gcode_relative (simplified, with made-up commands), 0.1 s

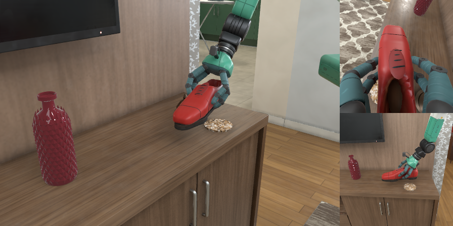R 595 74 891, 47 46 -75, 81 -56 16, 63, tips 18 -42 147, 18 37 146, -18 35 146, -18 -41 147. Camera 736 998 1231, -4 -92 -39, -100 5 -2

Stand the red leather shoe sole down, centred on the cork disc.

G91 G1 X-6.8 Y-4.4 Z-3.1 A0.0 B0.0 C0.0 S48.8
